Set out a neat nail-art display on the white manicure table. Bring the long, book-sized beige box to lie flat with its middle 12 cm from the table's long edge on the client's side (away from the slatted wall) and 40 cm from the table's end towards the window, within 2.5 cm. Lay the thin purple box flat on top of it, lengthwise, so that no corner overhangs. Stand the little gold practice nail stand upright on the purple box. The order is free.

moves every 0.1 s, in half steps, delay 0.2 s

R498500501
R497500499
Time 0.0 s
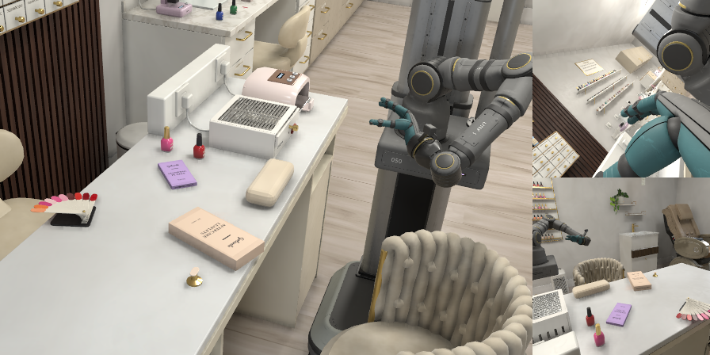C529 R573650612407484534536486592081t513490603i518589604m503590605e655624618

R495500498497498503500
R487500495494496507500
R479500492490492511500e490498493
R470502487483488516500e484496489
R463502481478482520500e482494488
R455502478473478527500e477496484
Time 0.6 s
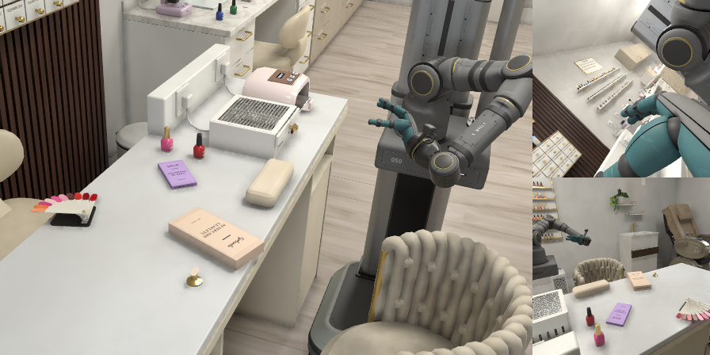C529 R572650611407482533535489593081t513490603i518589604m503590605e655624618

R447504475466476532500e472496482
R438504473459474536500e466496478
R430506470452470539500e462496478
R423506469444468542500e459496477
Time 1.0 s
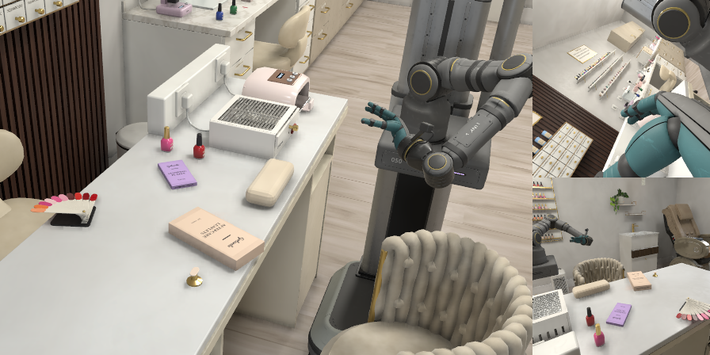C529 R565650608407473526525507597081t513490603i518589604m503590605e651623615

R416510469437466545500e452496475
R407512469430466549500e447496475
R401514469423466549500e442494478
R395516470414466549500e437494477
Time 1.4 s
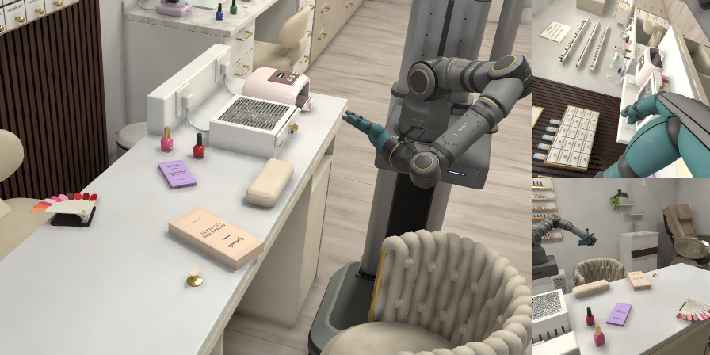C529 R554651603412458521503539592081t513490603i518589604m503590605e644623611

R389518471407466548500e435492481
R385522472400468546500e431492482
R379524475393470545500e428494486
R375526475386472544500e423494488
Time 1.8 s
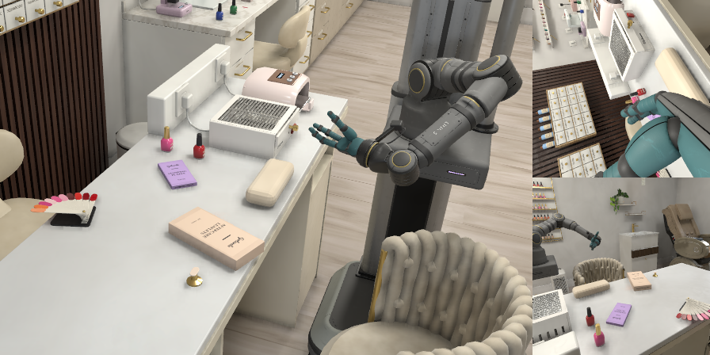C529 R537653598422445528472572563081t513490603i518589604m503590605e634623607

R371528476380476540500e421492494
R369530475376478535500e418492497
R370534473372480528500e416492502
R368538464369480521500e416494507
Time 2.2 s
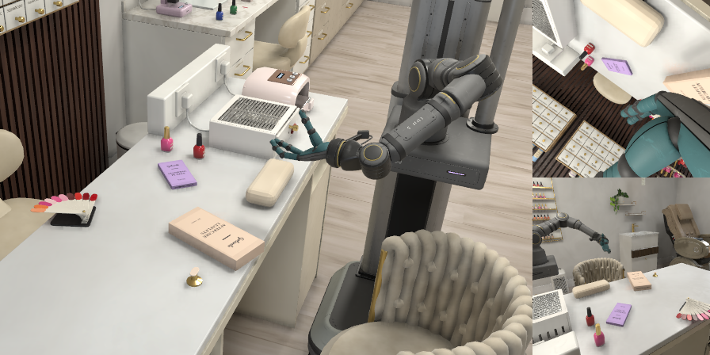C529 R518657594430450551445583506081t513490603i518589604m503590605e622622605

R372546454367478511500e413496510
R379552440367478500500e412500515
R390558429365476488500e410502520
R404560422367478476500e410506525
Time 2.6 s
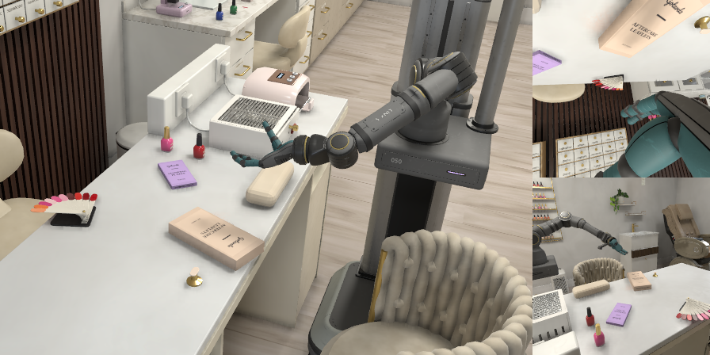C529 R497664590429484569436556447081t513490603i518589604m503590605e607622605

R418554423371482465500e411506531
R433544429375486455500e412508534
R446532437381490448500e417510539
R459522446386494441500e419510545
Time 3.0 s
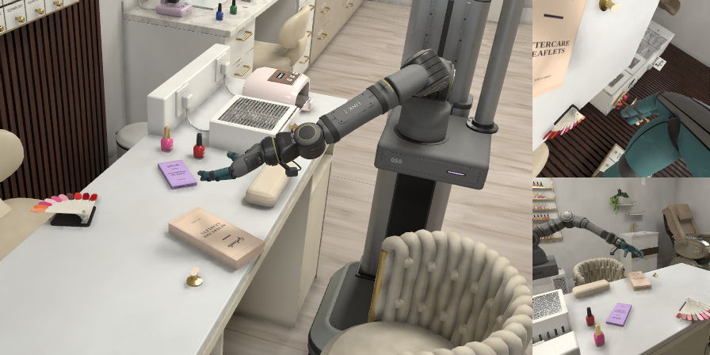C529 R480676577423538552447507416081t513490603i518589604m503590605e592622609

R470510457395496435500e424512547
R482500469405498428500e430514549
R491492480414498424500e433516552
R499486492425500424500e437514554
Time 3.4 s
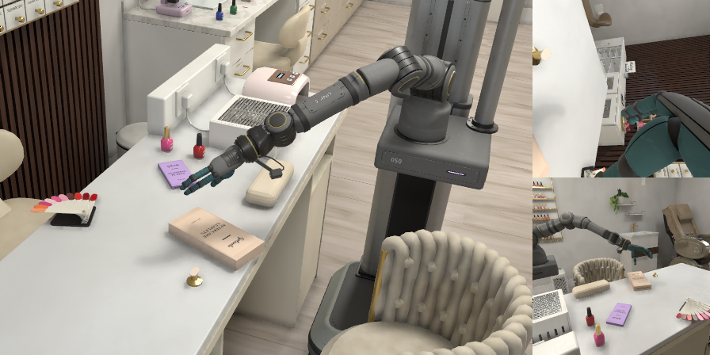C529 R473682566441580509445469422081t513490603i518589604m503590605e579624616

R503480503434502424500e441514555
R508474512443502427500e447512554
R510472522451502430500e455512551
R509470529458504435500e459512546
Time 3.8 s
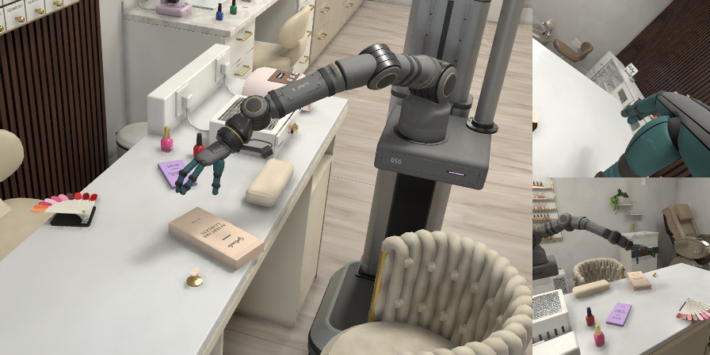C529 R473681563478593469430463438081t513490603i518589604m503590605e569626624

R508470534467504440500e466512546
R507470536472504447500e470510542
R506472534479504452500e475510537
R506476532483504462500e480506529
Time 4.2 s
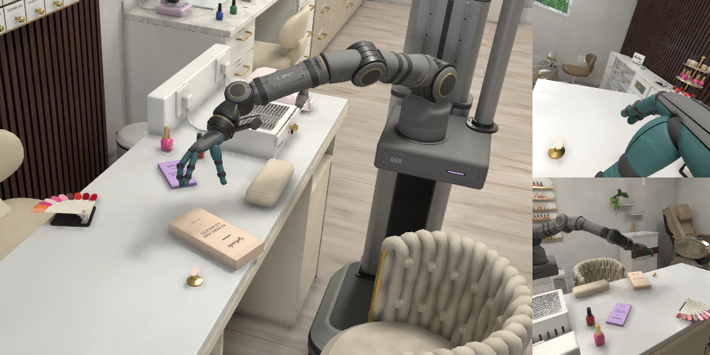C529 R475676566511584447418478448081t513490603i518589604m503590605e563628632

R505480526488504468500e485506524
R503486521492502477500e489506520
R502490514495502485500
R501494508
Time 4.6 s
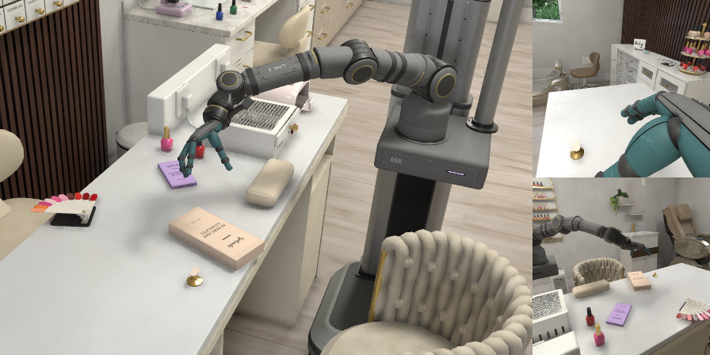C529 R477671571529573438413493451081t513490603i518589604m503590605e559629637

hold
hold
hold
hold
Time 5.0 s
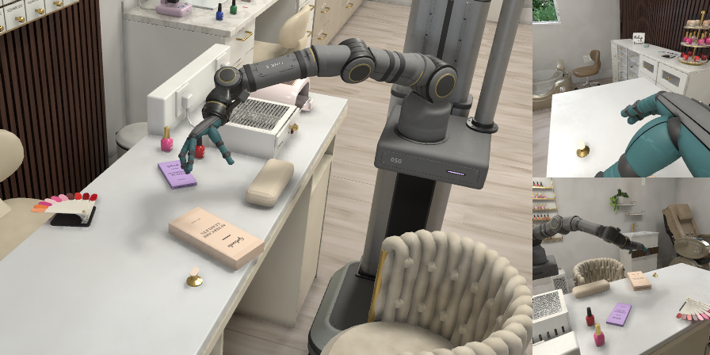C529 R477670573533569436412498452081t513490603i518589604m503590605e558629638

Rt500498499i500503498m500501499
Rt500491496i500510495m500507497
Rt499485492i500517490m500514492
Rt498484489i500517488m500517489
Rt500487489i500512490
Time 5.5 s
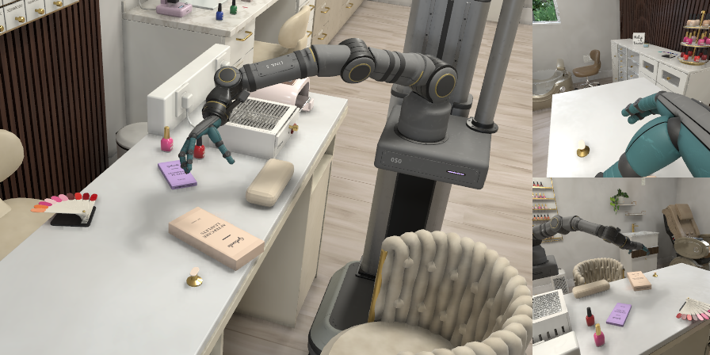C529 R477670573533569436412498452081t513486602i518592603m503592604e558629639

Ri500506494m500508493
Rm500504496
hold
hold
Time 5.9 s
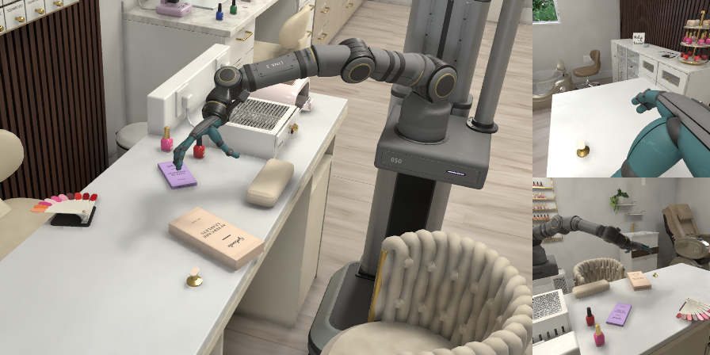C529 R477670573533569436412498452081t512470590i518609590m503608593e558629638

R502506499e500508500
R500518500e498522501
R500536500e498538501
R500550500e498550501
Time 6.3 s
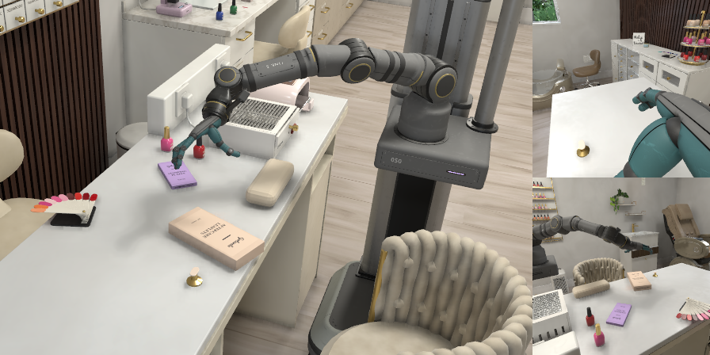C529 R477670573533569436412498452081t512469589i518610590m503611591e558629638

R502566499e499560498
R502570499e499564498
R502568499e499564498
R500564500e498564501
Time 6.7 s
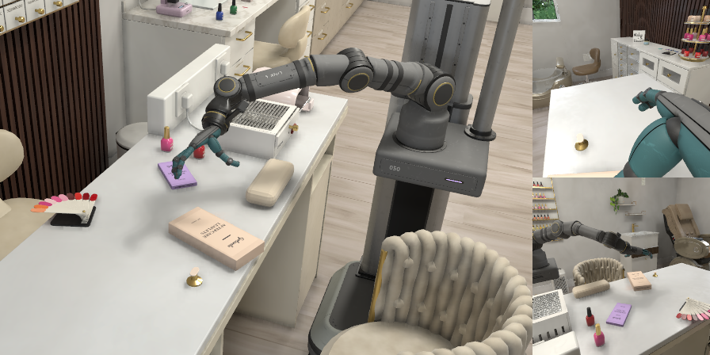C529 R477678573533569436412498452081t512469589i518610590m503611591e558636639

R500562500e498562501
R500558500e498562501
R500558500e500560500
R500558500e500560500
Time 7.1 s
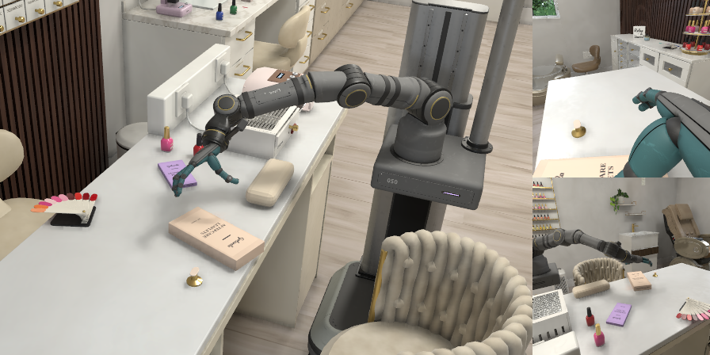C529 R477689573533569436412498452081t512469589i518610590m503611591e558647638

R502554499e500558500
R502544499e500554500
R502528499
hold
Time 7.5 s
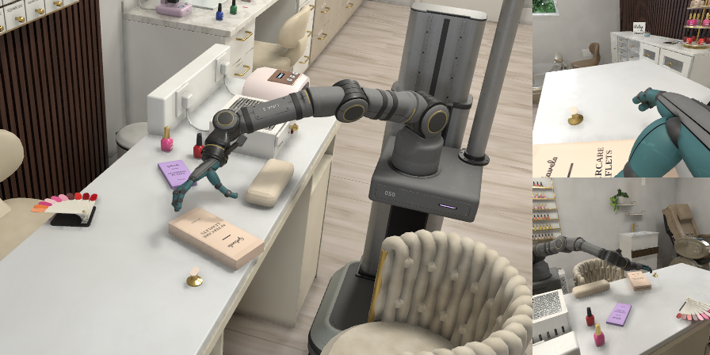C529 R477699573533569436412498452081t512469589i518610590m503611591e558657639

hold
hold
R499504498
R499516492
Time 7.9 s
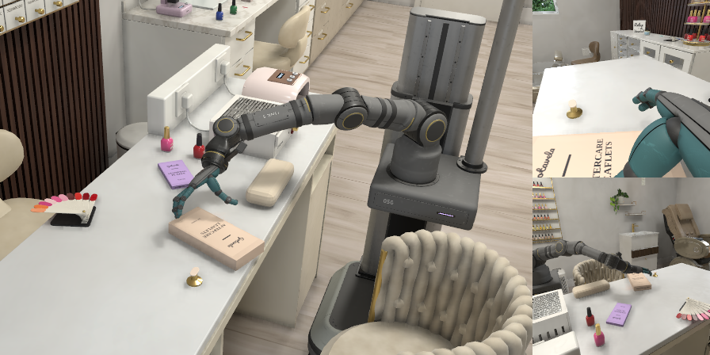C529 R477702573533569436412498452081t512469589i518610590m503611591e558661639

R499532487500498500500
R500546485
R499552487
R499550492
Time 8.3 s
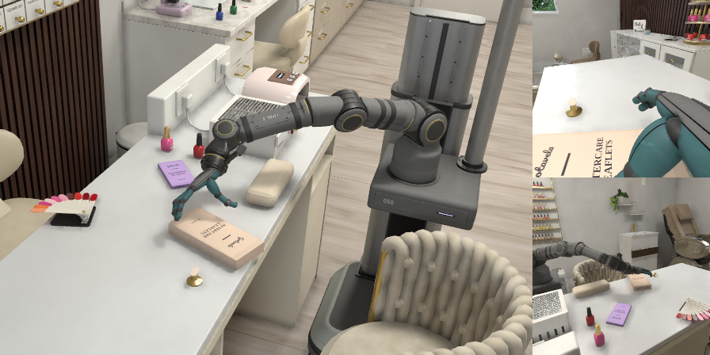C529 R477704572533570436412498452081t512469589i518610590m503611591e558663638

R500542496
R499528498
hold
hold
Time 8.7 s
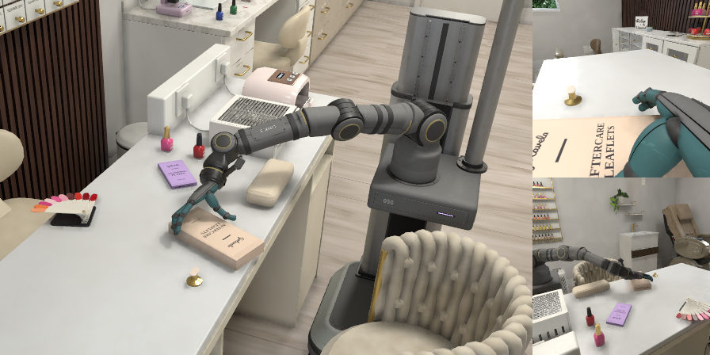C529 R477712570534569436413498451081t512469589i518610590m503611591e557669638

hold
hold
Rt498503503i500497503m500497503
Rt498509507i500492507m500492507
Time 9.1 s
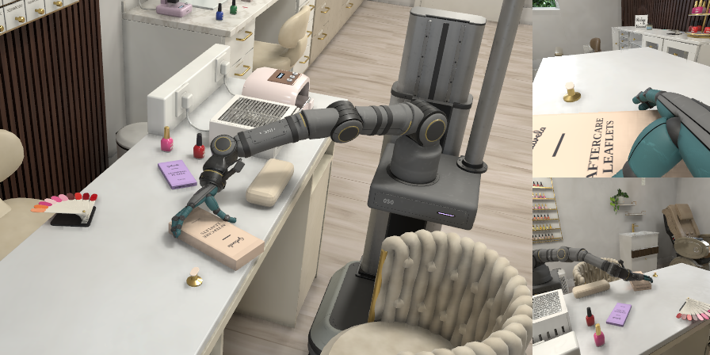C529 R477713570534569436413498451081t515468589i518610590m503611591e556670638

Rt498512509i500488509m500488509
R501504497t497511508i500487509m500487509
Rt497505505i500487508m500497502
Rt497499498i500499500m500498499
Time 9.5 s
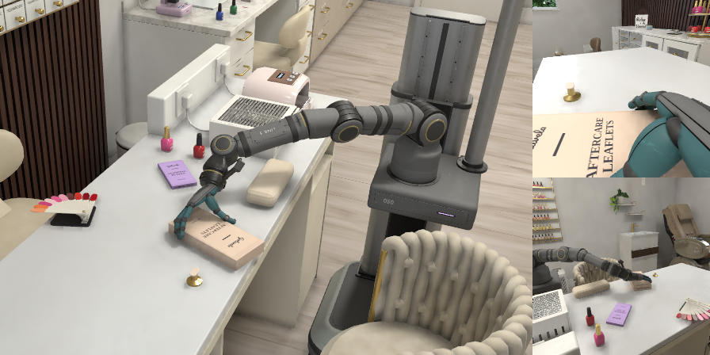C529 R477713571534569437413498451081t515472593i518601597m504603598e556670638

Rt498503501i500500499m499497500
Rt498507503i499497500m499495501
Rt498509504i499496501
Rt497509505i499492503m500492504
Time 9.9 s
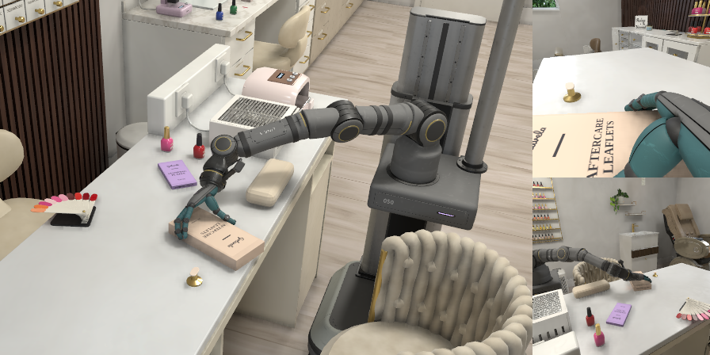C529 R477713570534570436413498451081t516475595i518596600m504601598e557669638

Rm500491504
Rt497504502i500492503
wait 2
R496504502499510498500
R491502504497520499500
R484502509497532497500
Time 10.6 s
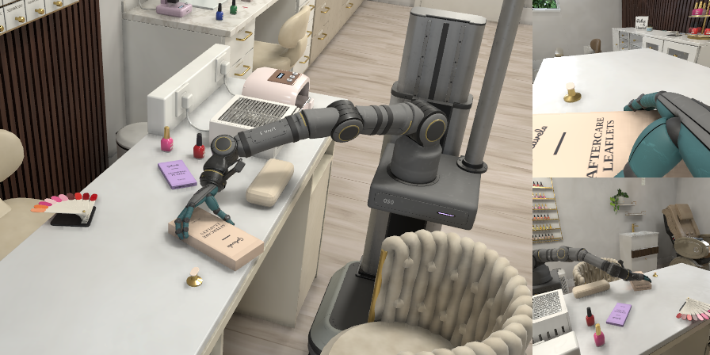C529 R477713570533569436413497451081t516478597i519595600m504601599e557669638

R482502513497540497500t498503501i499492503m498491503
R482502514495546498500
R482502514495546498500
R483504510495546498500
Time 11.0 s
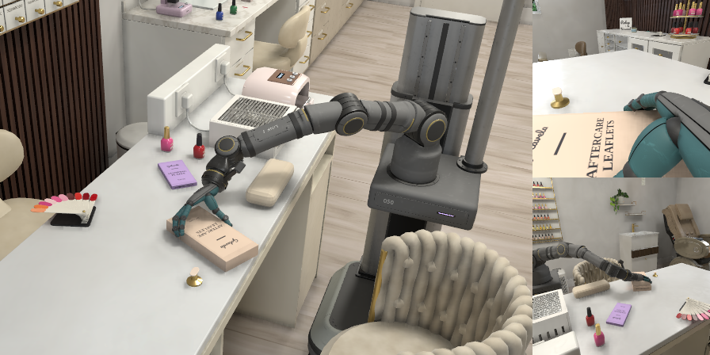C529 R475713571525568431407497464081t516479597i519595600m505601599e559663637

R482504508495546498500t498501500i499491503
R480504504495548498500
R479504503495548498500
R480504500495548498500
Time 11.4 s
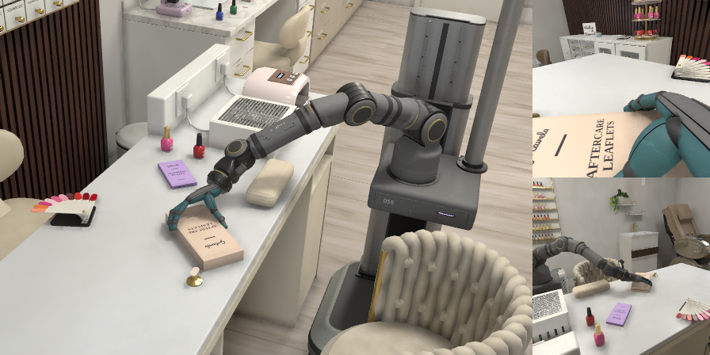C529 R471713573507565425401496488081t516478597i519594601m504600599e562655635

R479504498495548498500
R481506496495548498500
R480506494496546500500
R482506493496542500500
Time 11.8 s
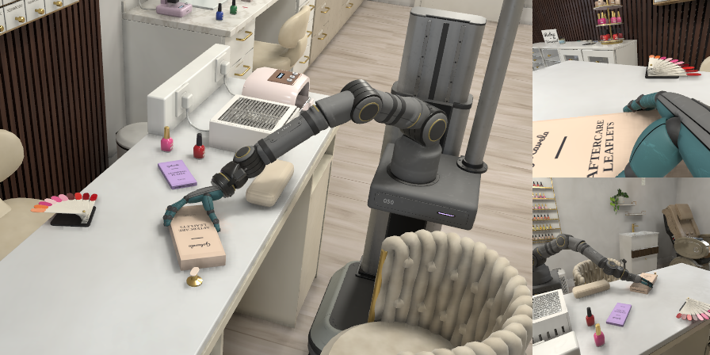C529 R467713573487563423401497514081t515478596i519594601m505600599e565653632

R485506491496534500500t500502501m496491503
R490504491496522500500
hold
R497504497
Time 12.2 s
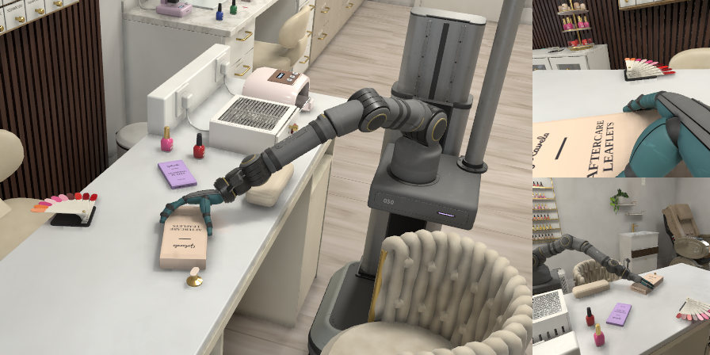C529 R464713572470561427407497536081t515478597i519594601m505600599e569656625

hold
hold
R492506488497512499500
R486506473497522499500
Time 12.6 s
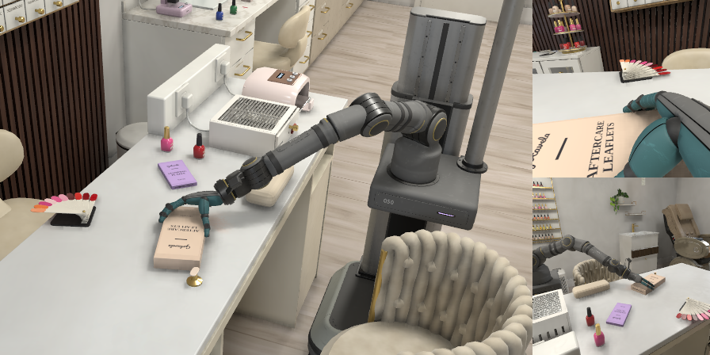C529 R463713572466561428408496540081t515478597i519593601m505600599e570657623

R481506458497526499500
R483506446499526498500
R487506442
R494506442
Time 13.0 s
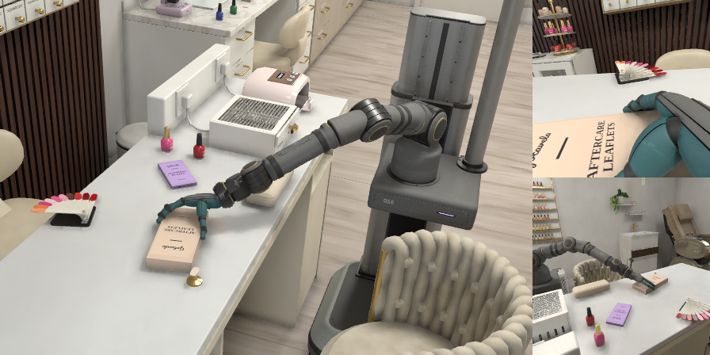C529 R461713569460560431412496547081t515478597i518593601m504600599e570661622

R502506451497500497500
R513506459497494497500t499502501i499491503m498490504
R515506465497482497500
R515508465497468497500
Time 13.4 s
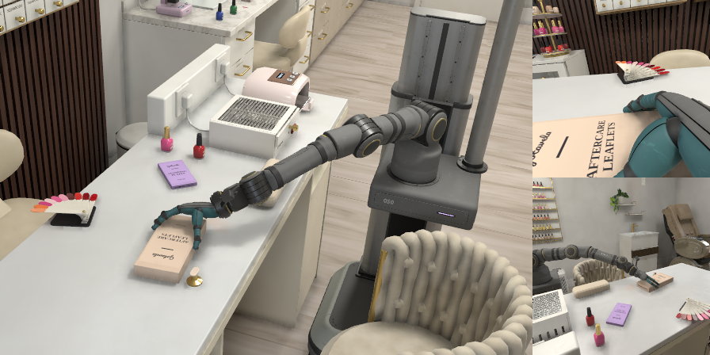C529 R459713561455561435416496554081t516478597i518593601m503600599e566672622

R516508467497460497500
R518508466497456497500
R519506470497460497500
R515504476497466497500
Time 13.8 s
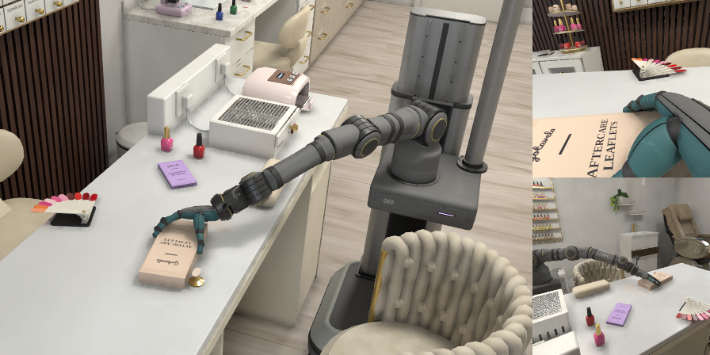C529 R461713556464561429410496542081t517479597i518593602m503598600e565672624

R512502482497476499500t496502500m499495501
hold
Rm500497501
hold
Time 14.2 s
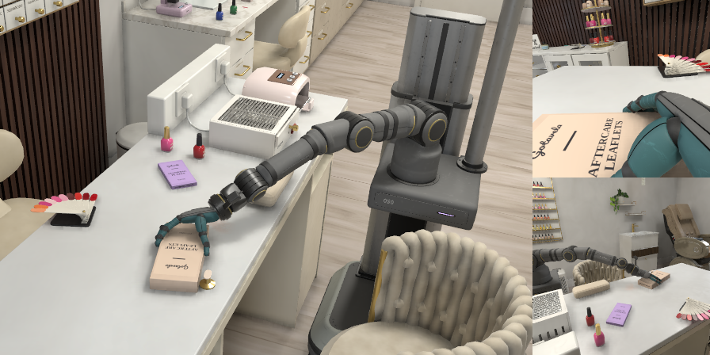C529 R464713552478561424403497525081t517479597i518592602m502595601e562672629

hold
hold
R507504501499494498500
R512504503499488498500
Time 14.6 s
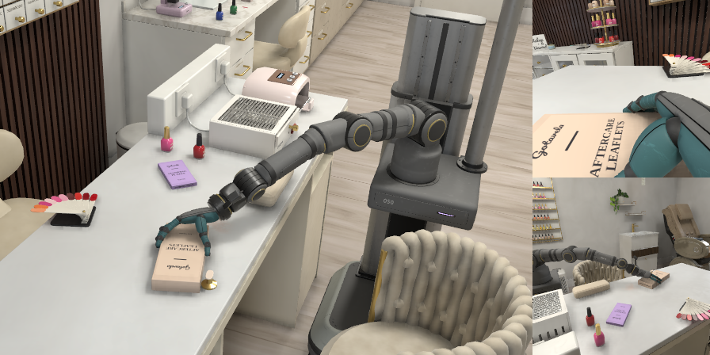C529 R464713552480560423403497523081t516480597i518592602m502595601e561672629

R518504505499484498500
R519504504500484500500t495501500m501497501
hold
hold
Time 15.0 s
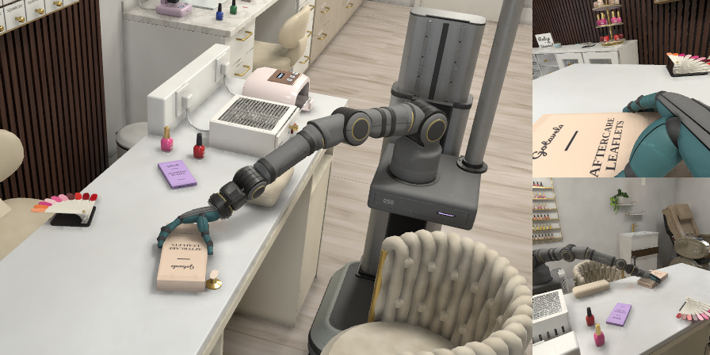C529 R466713552484560422402497518081t516480597i518592602m503595601e560669631

hold
hold
hold
R505506496500508500500
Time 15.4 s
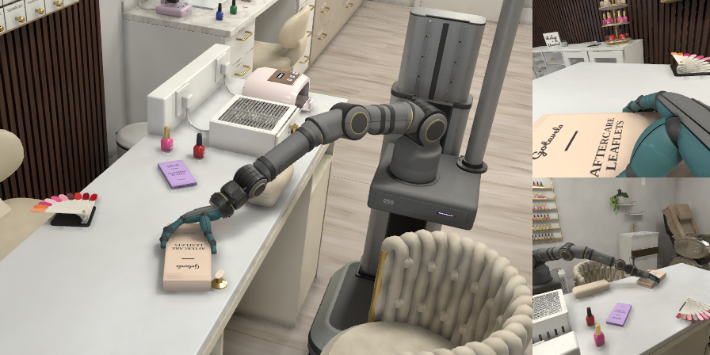C529 R467713553487560421401497514081t516480597i518592602m504595601e559667633

R507508495500518500500
R507508490500530500500
R505506487500538500500
R502504484500544500500
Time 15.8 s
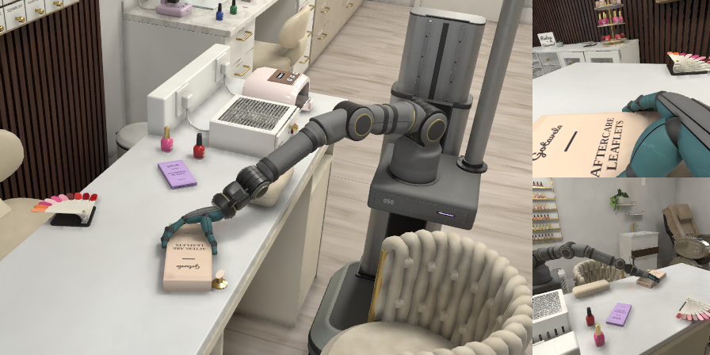C529 R468713552483561422402498519081t516480597i519592602m504595601e561665631

R501502482499546503500
R503502481499542503500t498501501m497497501
R503502483499536503500
R503502488499524503500
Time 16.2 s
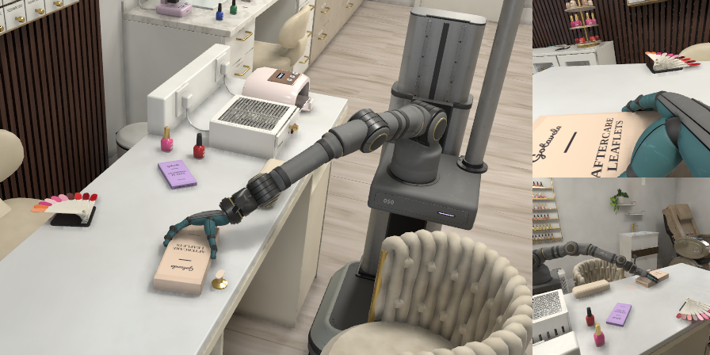C529 R468713551468561428408498540081t515480597i520592602m505595601e569667620

R503504492
hold
hold
hold
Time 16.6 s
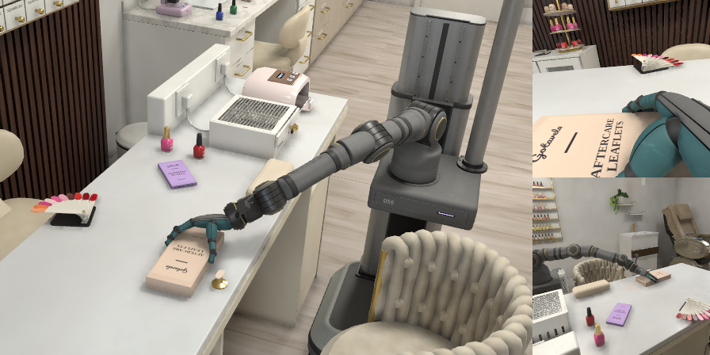C529 R468713550459560432414498550081t514479597i519592602m504595601e572672617

R500500500500500500500
hold
Rt500501501
hold
R500500500500500500500
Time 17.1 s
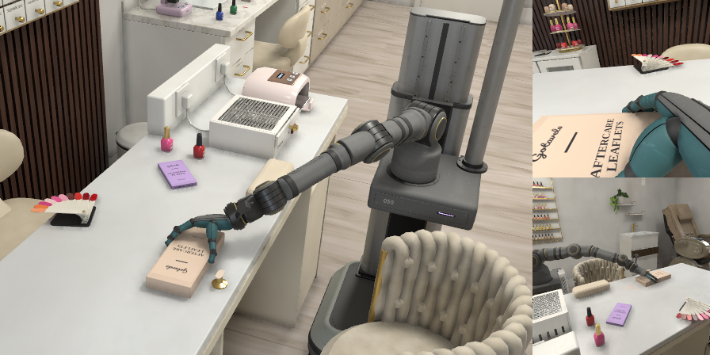C529 R468713550459560432413498550081t515479597i519592602m503595601e572672616

hold
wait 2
R500500500500500500500
hold
hold
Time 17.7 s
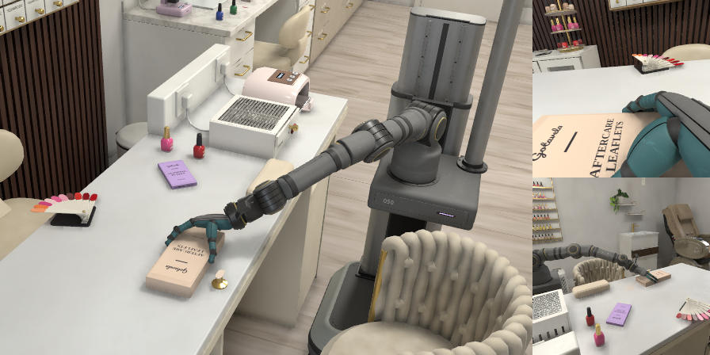C529 R468713550459561432413498550081t515479598i518592602m503595601e572671616

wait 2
R500500500500502500500t498501501i499496501m500499501
R499502498500504500500t500501500i500499500m500499500
R500504496498506501500t500499499i500501499m500501499
Rt501498499i500502499m500502499
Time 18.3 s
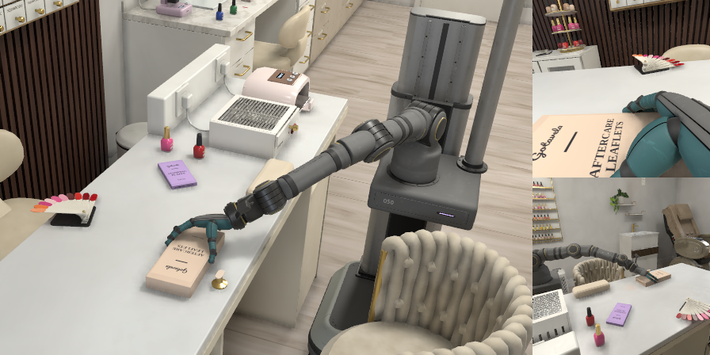C529 R468713550459561432413497549081t514479598i518592602m503595601e572671616

Rt500497498i500502499m500502498
Rt498497498i500502499m499502498
Rt497493493i499512492m499509493
Rt497493492i499515490m499512492
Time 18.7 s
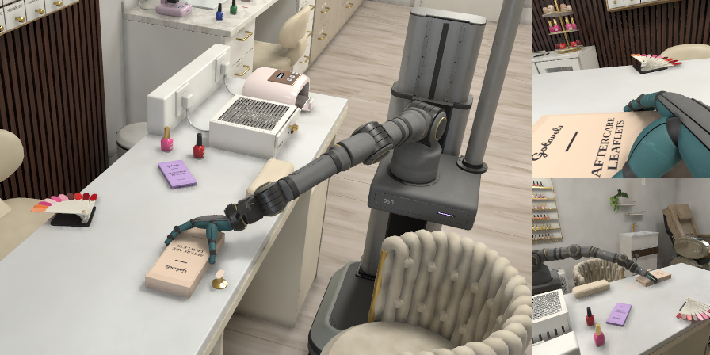C529 R468713549458560432414498551081t516476596i519595600m504598599e572673616

Rt497495492i499510492m500511493
Rt497498495i500504497m500504498
R498500501
R498498501t498499498
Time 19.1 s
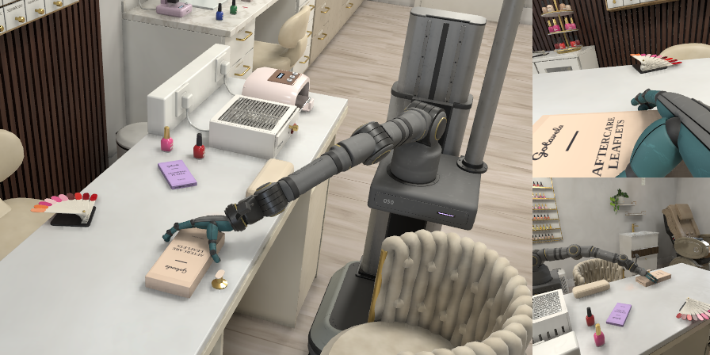C529 R469713549458560432414498551081t513469588i518608591m503610591e572673616

R498496501
R498494501t499499499
R498492501
hold
Rt500499500
